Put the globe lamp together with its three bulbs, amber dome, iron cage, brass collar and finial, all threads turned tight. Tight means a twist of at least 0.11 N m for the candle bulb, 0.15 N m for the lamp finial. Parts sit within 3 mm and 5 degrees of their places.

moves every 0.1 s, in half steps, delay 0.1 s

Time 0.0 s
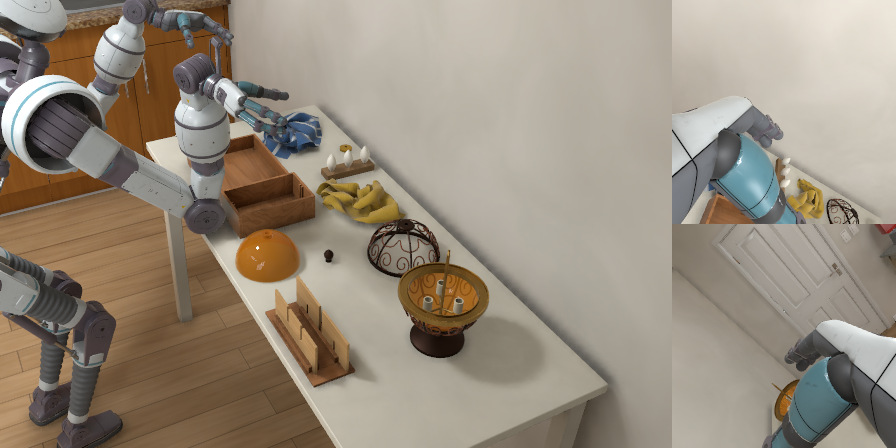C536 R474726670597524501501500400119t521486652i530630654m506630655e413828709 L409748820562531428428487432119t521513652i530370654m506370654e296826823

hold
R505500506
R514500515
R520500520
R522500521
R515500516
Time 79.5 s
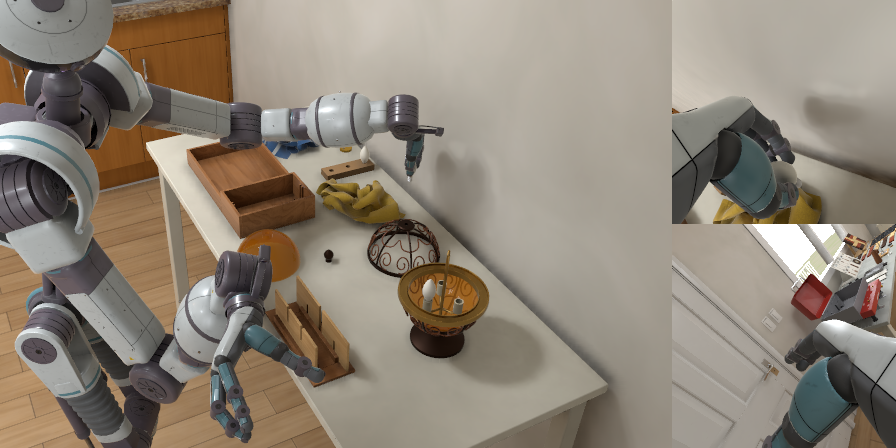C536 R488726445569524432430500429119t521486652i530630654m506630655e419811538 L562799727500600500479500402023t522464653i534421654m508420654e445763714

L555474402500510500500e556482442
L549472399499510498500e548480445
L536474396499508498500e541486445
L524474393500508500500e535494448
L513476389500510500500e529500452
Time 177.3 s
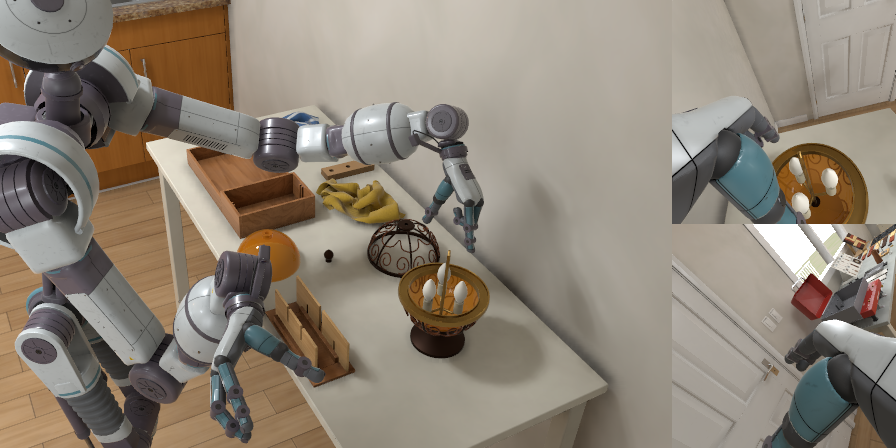C536 R488726445569524432430500429119t521486652i530630654m506630655e419811538 L575772613479596483436500577084t522513652i522371653m508446596e471755677

L490498510t500492501i500505502
L480496523498498501500t500489501i500508502
L460504543497496502500t500489500i500510501
L444514561496492505500t500489500i500511500
L430524577495488506500t499489500i499510500
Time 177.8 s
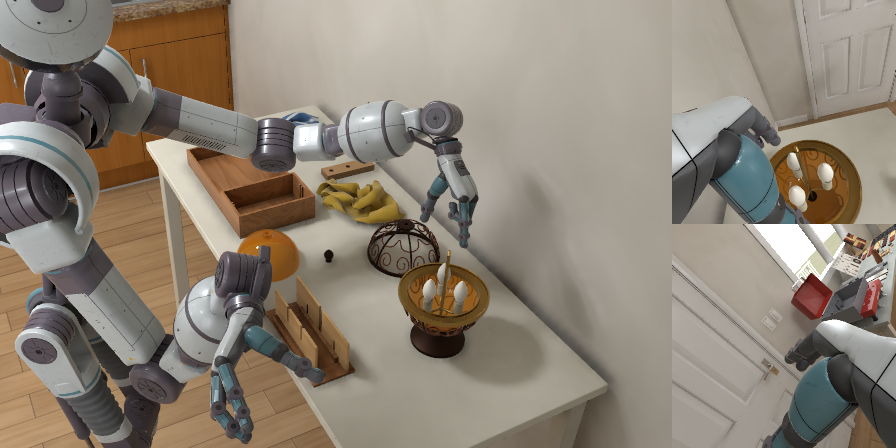C536 R488726445569524432430500429119t521486652i530630654m506630655e419811538 L571772617479596482435500576068t522501653i522380655m508446593e467758682

L426528580493486508500t499489500i499510500
L424534581492484509500t500489500i500510500
L426534580492482509500t500489500i500511500
L426534580490480510500t500490500i500510500
L424534579489476511500t500491500i500511500
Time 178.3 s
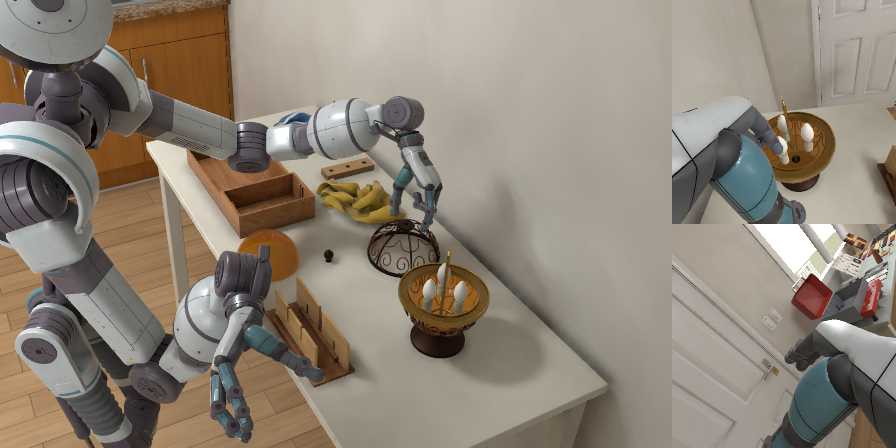C536 R488726445569524432430500428119t521486652i530630654m506630655e419811538 L552779637477594473426501567043t521485653i521396655m508446593e448772701

L423536580487474513500t500503500i500501500
L420534577484472512500t501496499i501506499m500500498
L418534574481470512500t500501500i500502500m501500500
L414536569481468512500t500496500i500505500
L410536564482468509500t500496500i500503500m500500501
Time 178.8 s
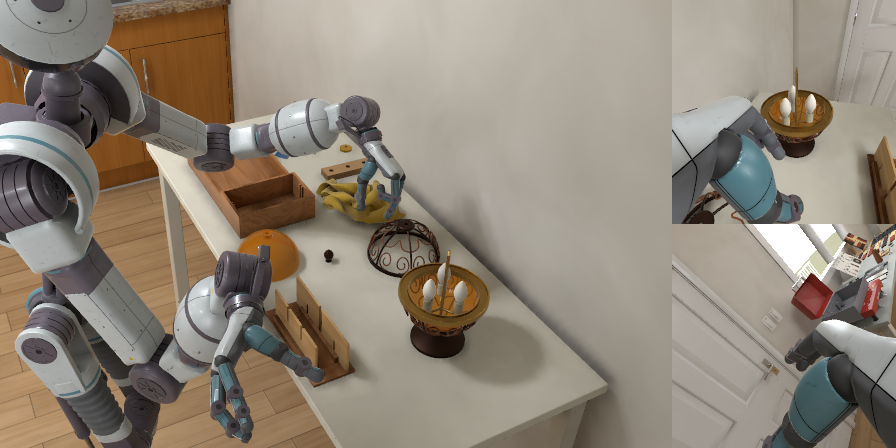C536 R488726445569524432430500428119t521486652i530630654m506630655e419811538 L534786654477588458413501549033t522479653i522405654m508446592e420783718

L408536558482470509500t500491499i501509499m500500498e361534529
L408534551482472506500t500499500i500502500m499500500e360542505
L405536548482472506500t500497500i500503500e359546488
L402536543484472505500t500502501i500497501m500500501e355538483
L398538541484474505500t500501500i500498500
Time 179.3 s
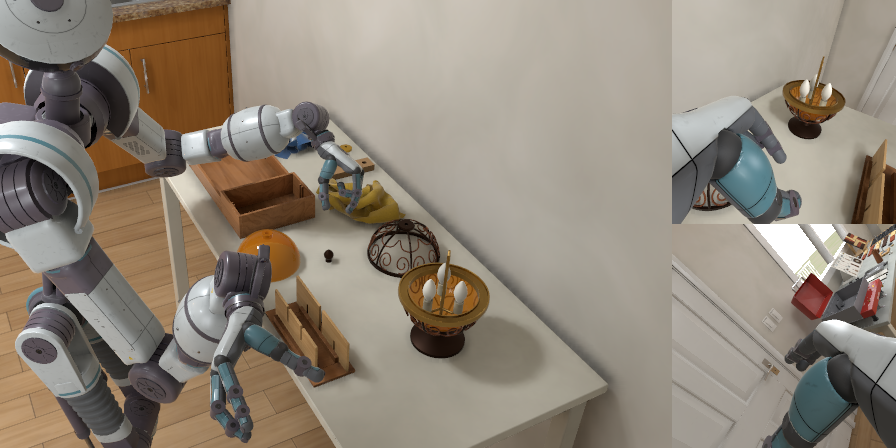C536 R488725445569524432430500428119t521486652i530630654m506630655e419811538 L511795668486578439403501523024t522473653i522412654m508446592e383793723

L397534539484478502500
L397536539487480503500
L397538537488482501500
L398538535491486502500
L402540530491488502500e386502447
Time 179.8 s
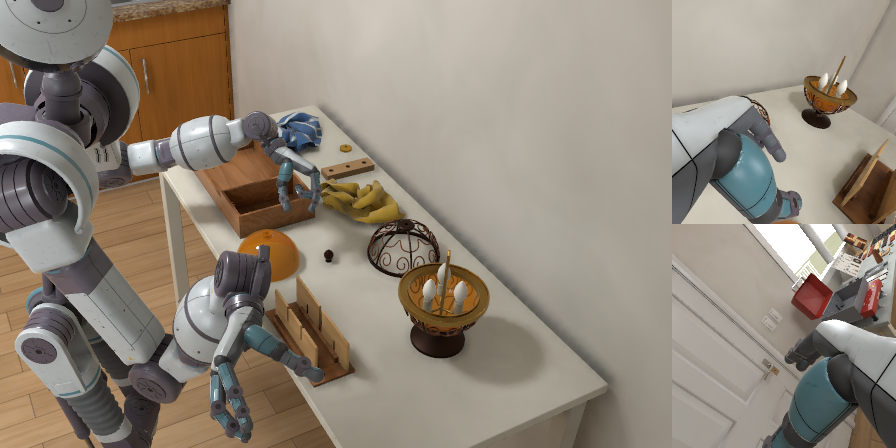C536 R488726445569524432430500428119t521486652i530630654m506630655e419811538 L482804679501568427400500500026t521474653i522409655m509446593e346797715

L408542525493490501500
L429540512494494499500
L458532497497498500500
L484520492498500501500
L496510495
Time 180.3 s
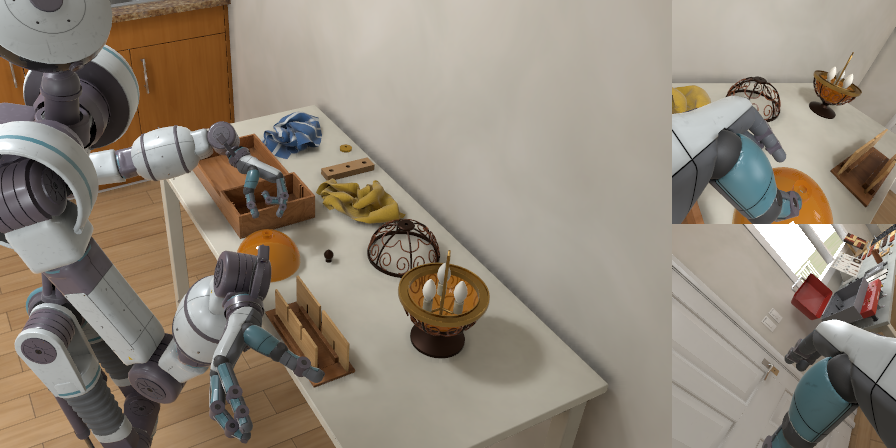C536 R487725445569524432430500429119t521486652i530630654m506630655e419811538 L462813684507564424400501491026t521475653i522409655m509446593e322797703

hold
hold
L500508487
L500518474501500502500
L503528462
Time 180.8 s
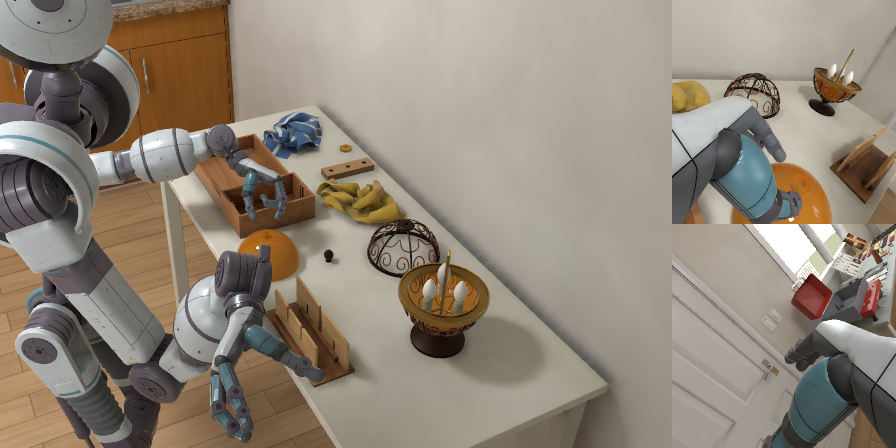C536 R488726445569524432430500429119t521486652i530630654m506630655e419811538 L461815683507564423400500491026t521475653i522409655m509446593e321797702

L505532461
L504528466
L501520479
L500510490
L500504497
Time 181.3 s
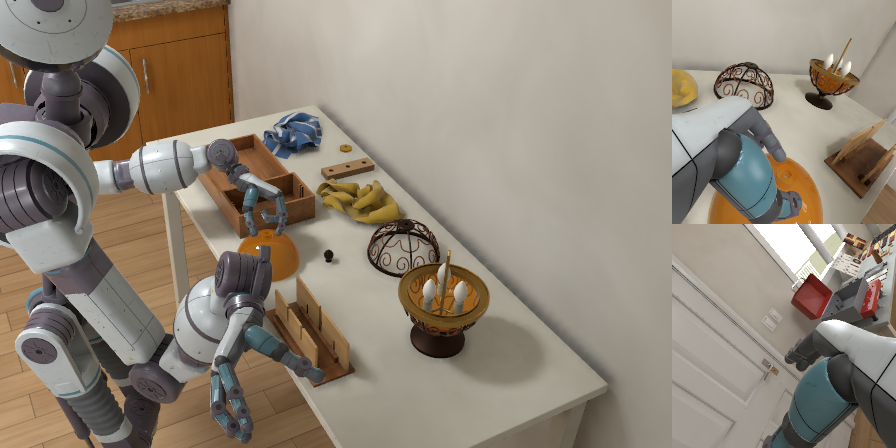C536 R488726445569524432430500429119t521486652i530630654m506630655e419811538 L462821674506564424400499491026t521475653i522409655m509446593e321800697

hold
Lt500497500i500503500
Lt500493500i500506500
Lt500490500i501509500
Lt500489500i501512500
Lt499496500i500506500
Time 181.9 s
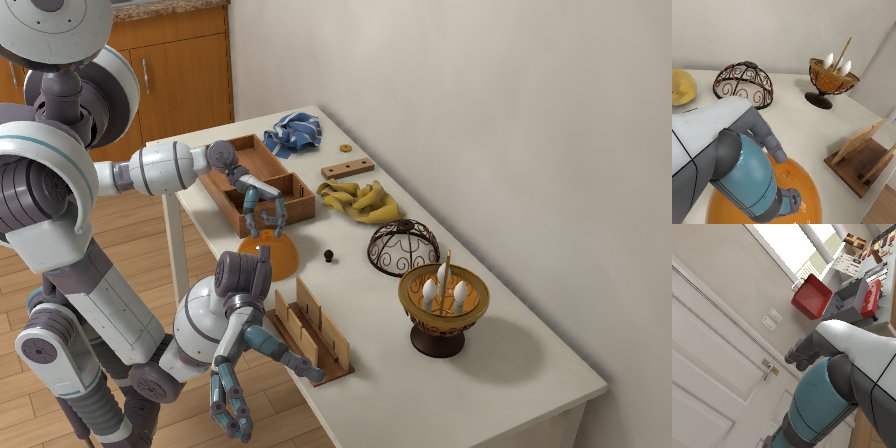C536 R488726445569524432430500429119t521486652i530630654m506630655e419811538 L462822674506564424400500491020t522470653i523413655m509446593e321800697

Lt499491498i501510498m500500498
Lt500482495i503520494m500501496
Lt501475492i504526491
Lm500500496
Li503523492m500500496
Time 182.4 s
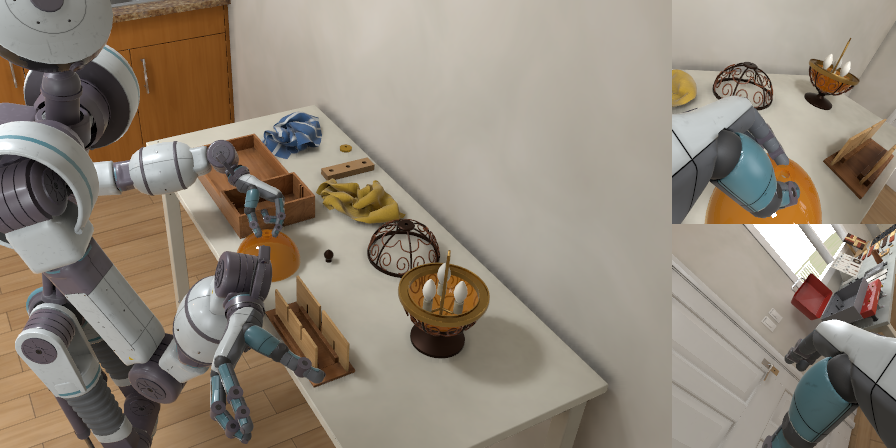C536 R488726445569524432430500429119t521486652i530630654m506630655e419811538 L462821674506564424400500491009t523463653i524420655m509447589e321800697

Lm500500496
Lm500500496
hold
L498498501m500500496
L498486501
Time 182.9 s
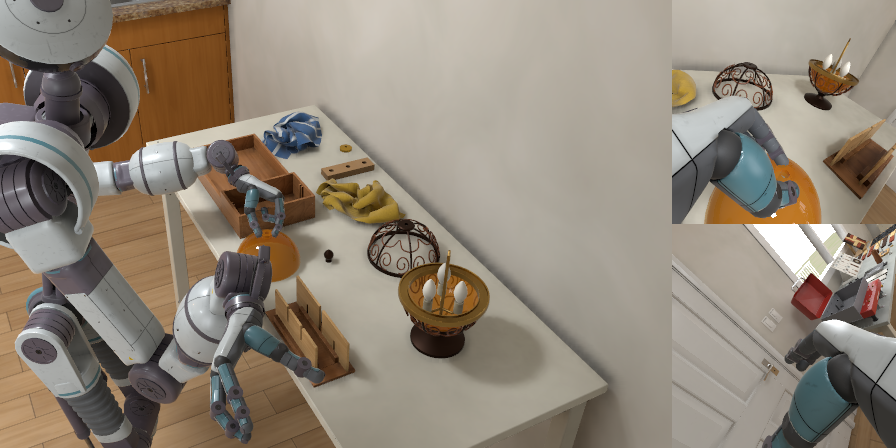C536 R488726445569524432430500429119t521486652i530630654m506630655e419811538 L462821673507564423400500491009t523462653i523420654m509446584e321800697

L502466499m500499497
L506444495e510498513
L513428490
L522418486500498500500m500499498
L534416479
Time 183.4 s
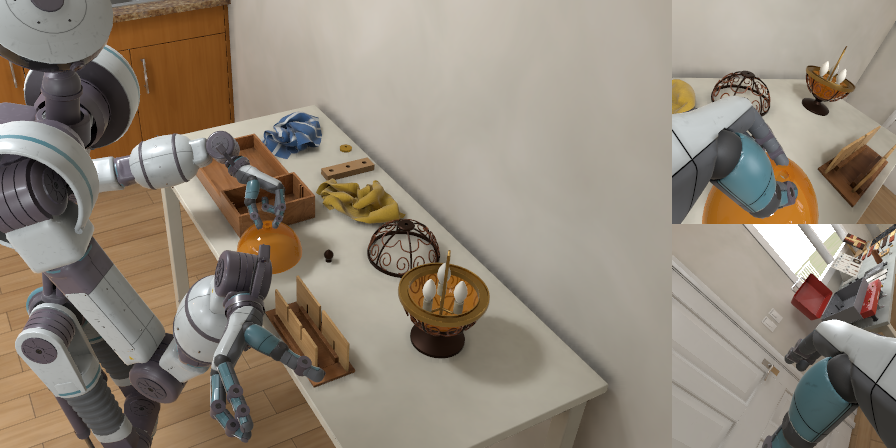C536 R488725445569524432430500429119t521486652i530630654m506630655e419811538 L463812673506564424400499491009t521462652i523420654m509445580e323799700

L545420473
L556428464500498500500e576512527
L567434459e591516520
L575440450e603518516
L581442448499498498500t504478493e611516513
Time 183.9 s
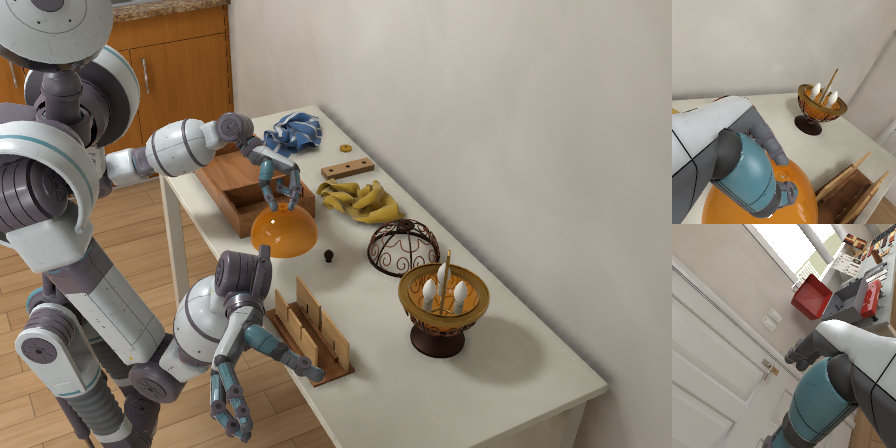C536 R488726445569524432430500429119t521486652i530630654m506630655e419811538 L474794666508565424401499489009t521462652i523420654m509444578e340801707

L584448445500496500500e615516505
L585448447500494500500
L587446446
L584448445499496498500
L584448445499494498500e619504474
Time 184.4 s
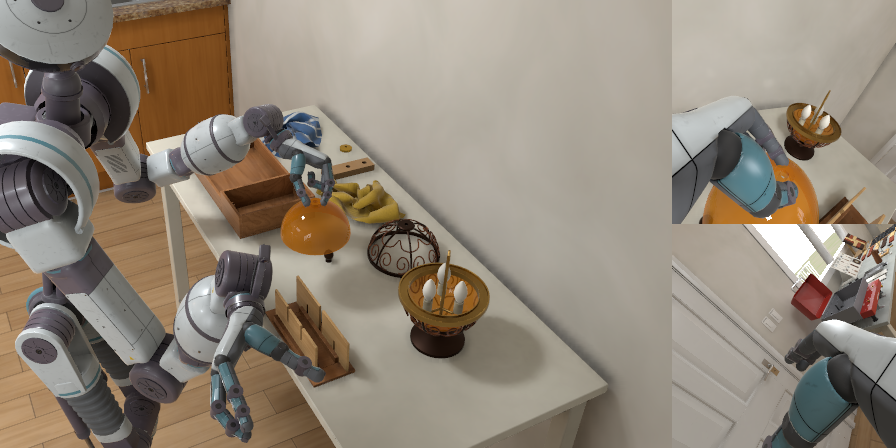C536 R488725445569524432430500429119t521486652i530630654m506630655e419811538 L498778651509565424401499487009t521462653i523420654m509444578e370804709

L584448445e618502467
L586448444500494500500
L586448444502494499500
L584448445500494497500
L584448445499494498500
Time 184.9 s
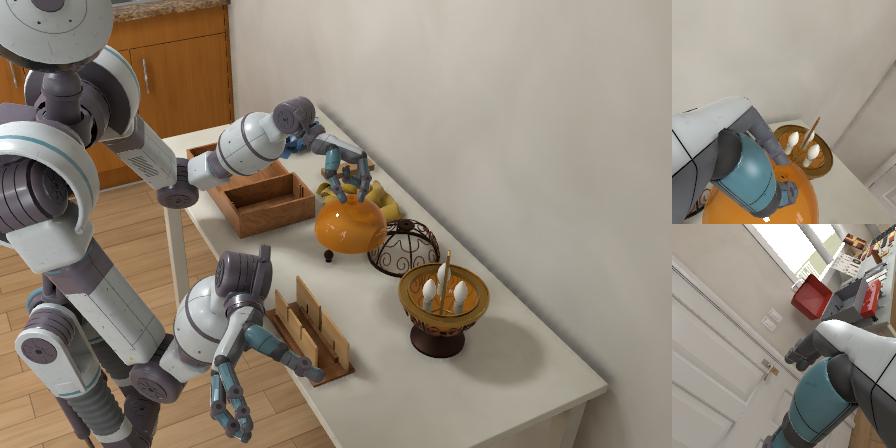C536 R488726445569524432430500429119t521486652i530630654m506630655e419811538 L520765637512565425401499483009t522462653i523420654m509444578e402802702

L585448447t505478493
L584448445500496500500
L584448445500494500500
L584448445499494498500e592466439
L582450446
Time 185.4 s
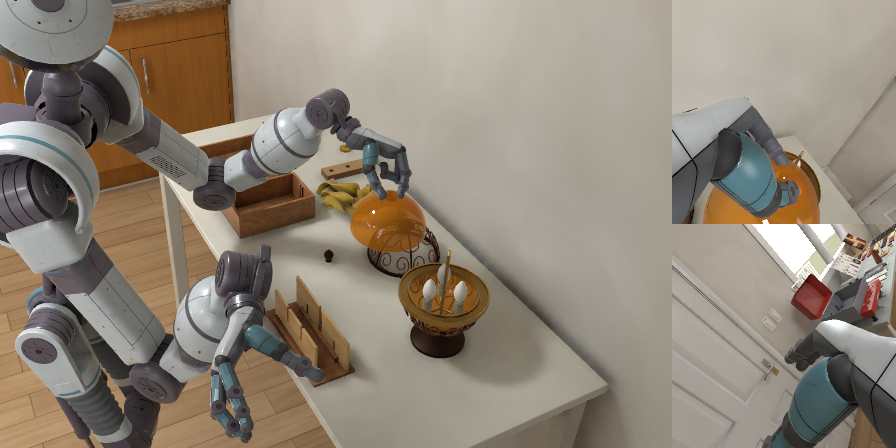C536 R488726445569524432430500429119t521486652i530630654m506630655e419811538 L540754624515565425402499480009t523462653i523420654m509444578e429795691

L579454449500496497500
L575464453
L565478457500496500500
L556496462
L550512469
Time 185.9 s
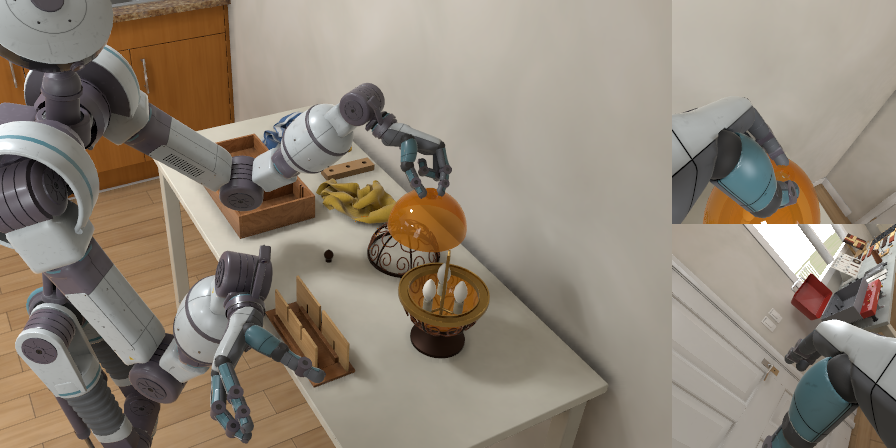C536 R488726445569524432430500429119t521486652i530630654m506630655e419811538 L563742610517565426403499477009t523462653i523420654m509444578e448785678

L542534473499498498500
L533554480
L523570487
L512576493499496498500
L504574499
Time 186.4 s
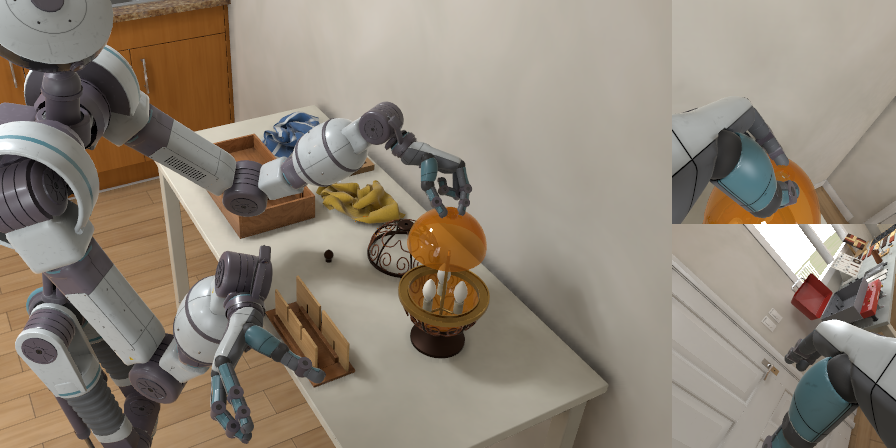C536 R488726445569525432430500429119t521486652i530630654m506630655e419811538 L573752603518565426403499476009t523462653i523420654m509444578e450785672

L500568500
L498552501
L497540500
L498526501
hold
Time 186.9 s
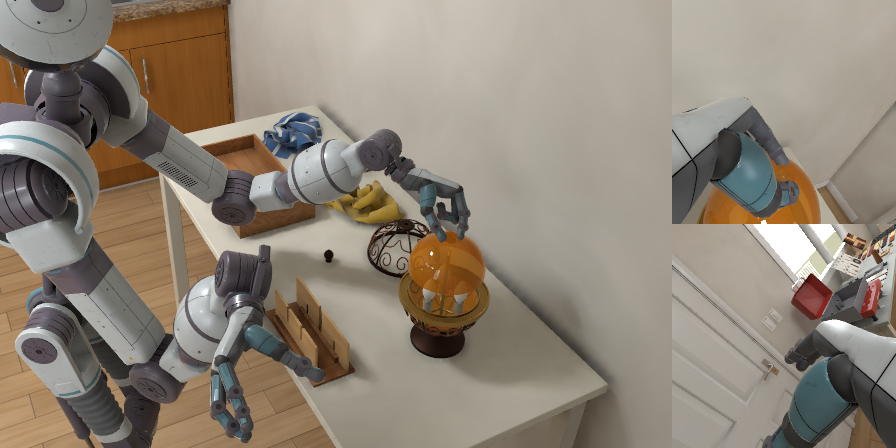C536 R488726445569524432430500429119t521486652i530630654m506630655e419811538 L573768603519564426403500474009t523462653i523420654m509444578e443792671

hold
hold
hold
L498506497
L498510494499498498500
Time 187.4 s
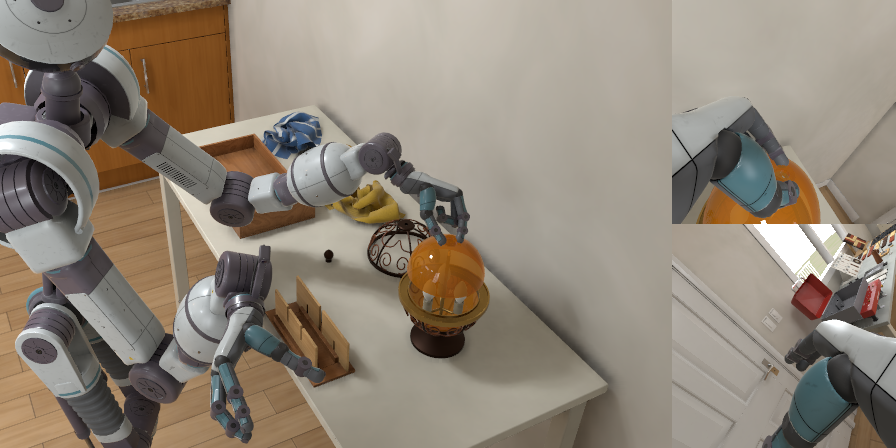C536 R488726445569524432430500429119t521486652i530630654m506630655e419811538 L574769603520564426403500474009t523462653i523420654m509444578e443792671

L499514493
L498512494498498497500
L499510496
L499514498
L500516500
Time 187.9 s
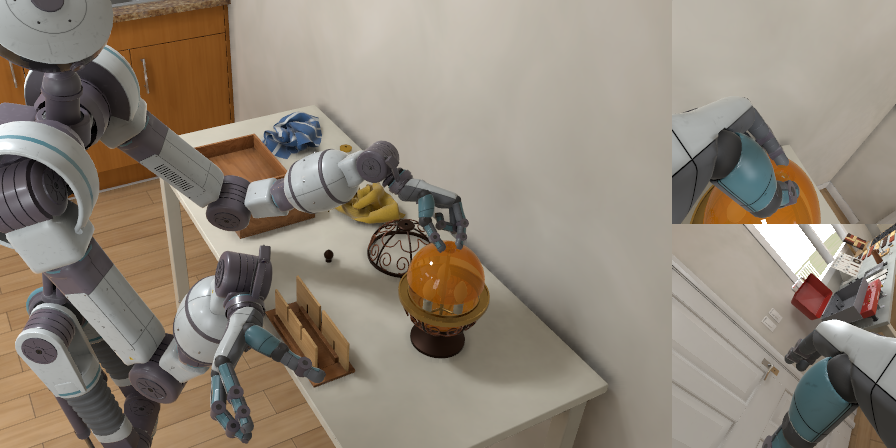C536 R488726445569524432430500429119t521486652i530630654m506630655e419811538 L573773602521563425404501473009t523462653i523420654m509444578e440795669

L498522501
L498524501
L498524501
L500524500
L500524500
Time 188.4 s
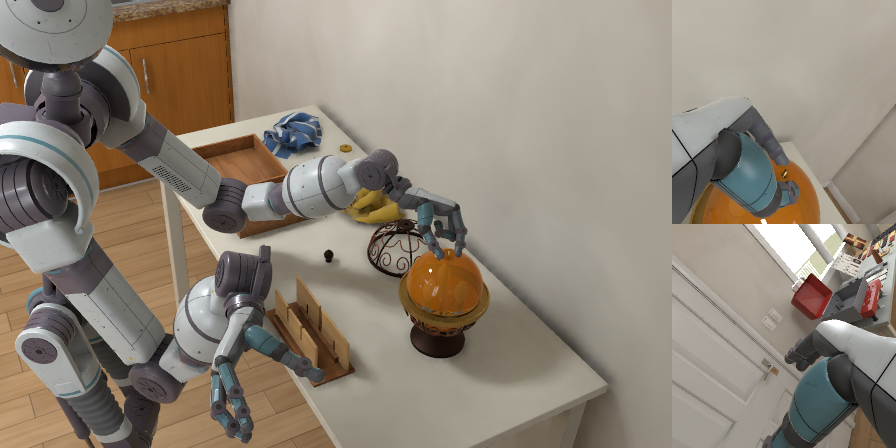C536 R488726445569524432430500429119t521486652i530630654m506630655e419811538 L573779602521563425404501473009t523462653i523420654m509444578e438797669

L500524500
L500524500
L500514500
L498504501
hold
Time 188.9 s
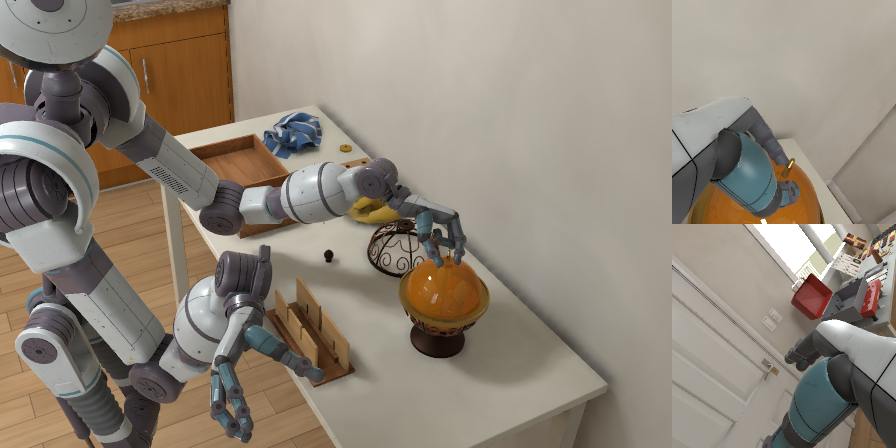C536 R488726445569524432430500429119t521486652i530630654m506630655e419811538 L573784602522563425404501473009t523462653i523420654m509444578e436798669

hold
L500502500t502483495i503517495
Lt501494499i501506499
Lt500501500i500499500
hold
Lt500501500i500499500
Lt500501500
Lt500503500i499498500
Lt499508500i498493500m500501504
Lt498510500i498489499m500501507
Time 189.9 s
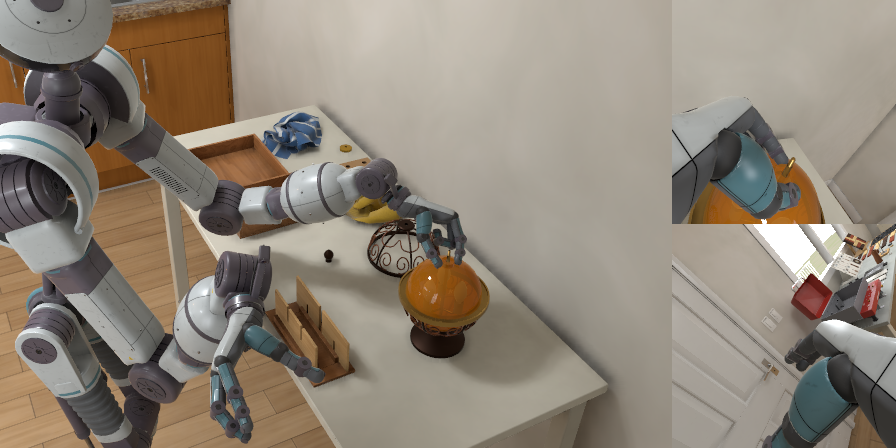C536 R488726445569524432430500429119t521486652i530630654m506630655e419811538 L573784602522563425404501473013t524465653i523418655m509444578e436798669

Lt498507500i498489499m500499509
Li499494500m500500508
Li500501500m500500507
Lm500501505
hold
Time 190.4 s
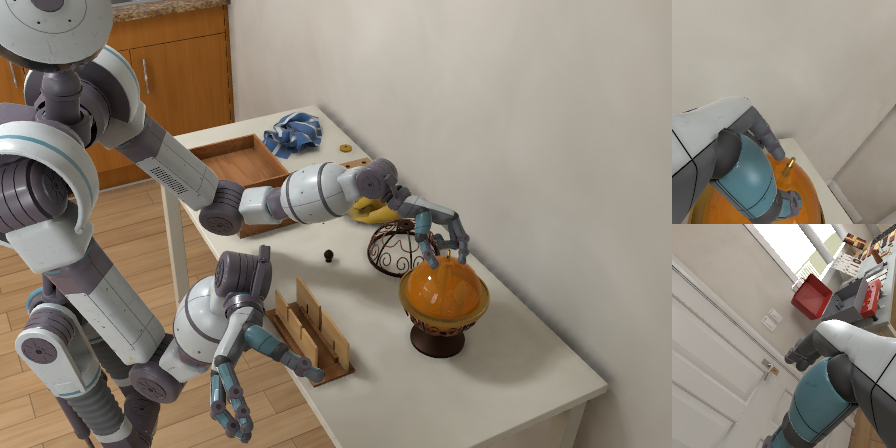C536 R488726445569524432430500429119t521486652i530630654m506630655e419811538 L573785602521563425404501473028t522474653i521406654m509445590e436798669

hold
L500498500
L500496500t500504500i500497500
L500482503t500506500i500495500m500500501
L499468511
L494462532
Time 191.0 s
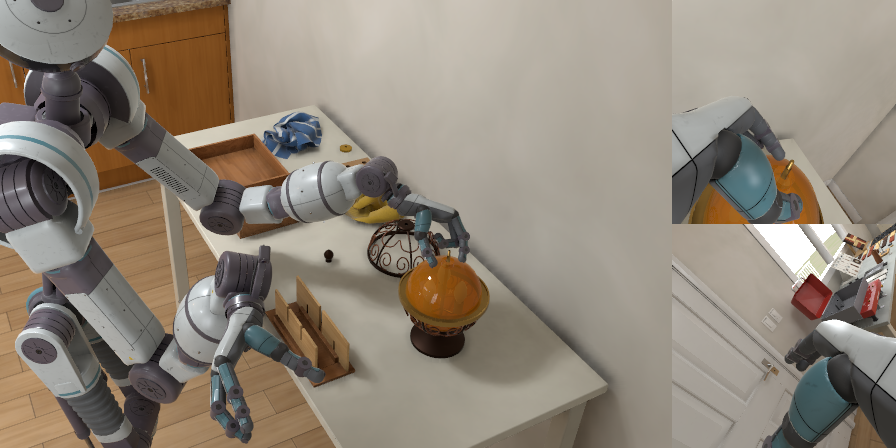C536 R488726445569524432430500429119t521486652i530630654m506630655e419811538 L573782602522563425404501473032t521478653i522405654m509446593e436798669

L488472557
L484492583501502502500
L483512602
L482530607501504502500
L482536605501506502500
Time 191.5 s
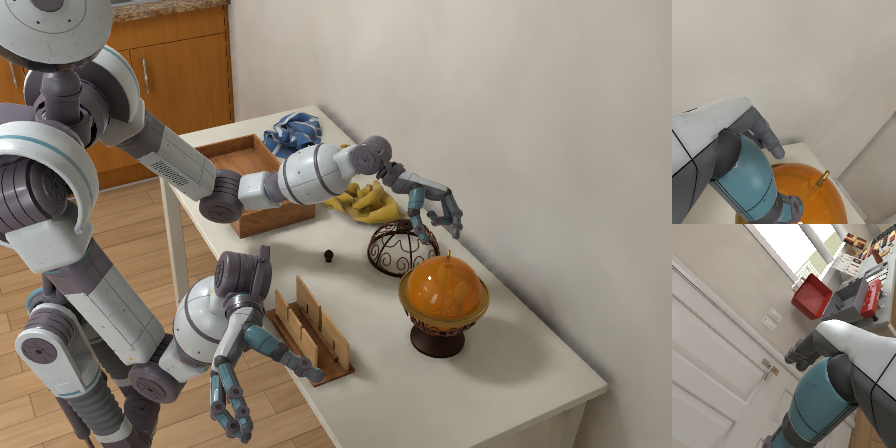C536 R488726445569524432430500428119t521486652i530630654m506630655e419811538 L570780621521564426404500474035t521480653i522404654m509446593e434796679

L483538602501506502500
L484540603501506502500
L484540603503506500500
L482540605503506500500
L481540603504506502500
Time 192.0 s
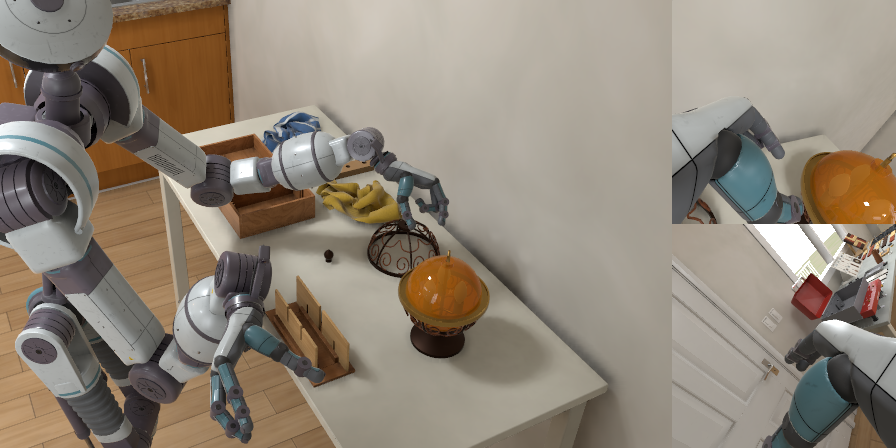C536 R488726445569524432430500428119t521486652i530630654m506630655e419811538 L565789645517565426402500478035t521480653i522404654m509446593e424795696

L482540605504506502500
L484538603503506500500
L483540602503506500500
L483544602
L484544601503504500500
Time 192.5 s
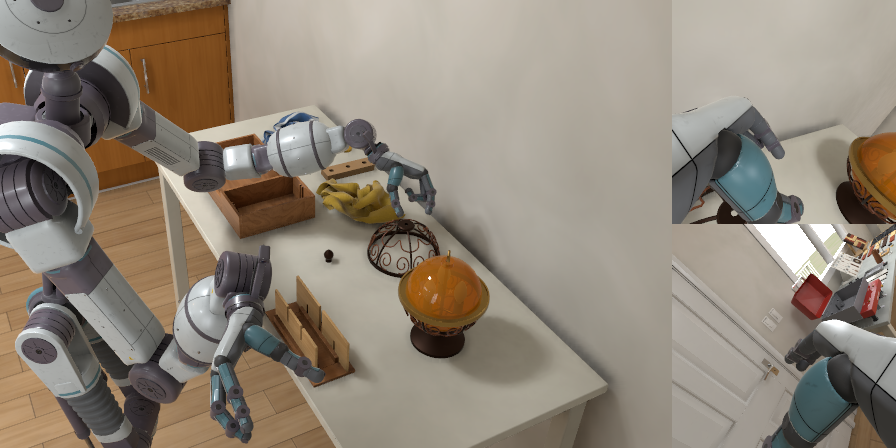C536 R488726445569524432430500428119t521486652i530630654m506630655e419811538 L560799672512567427401500484035t521480653i522404654m509446593e417792708

L485544592
L486544579501502502500
L489542549
L496532521
L500518503
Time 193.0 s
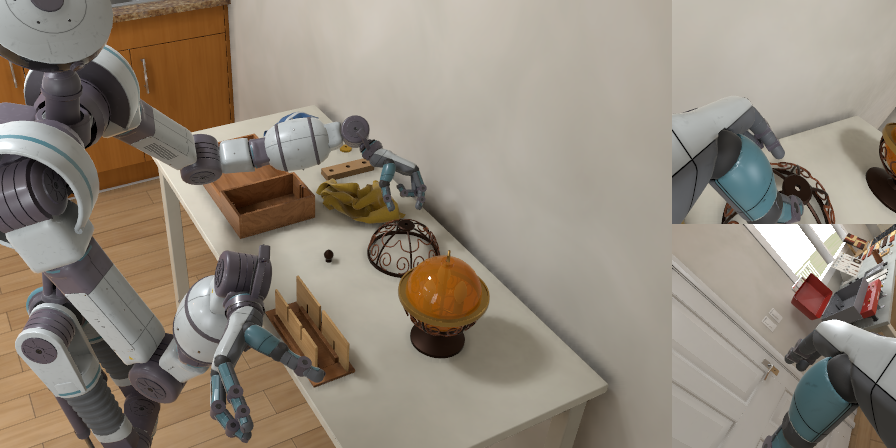C536 R488726445569524432430500428119t521486652i530630654m506630655e419811538 L556810693510568427401499486035t521480653i522404654m509446593e414790714

hold
L499502498
hold
hold
hold
L500508490
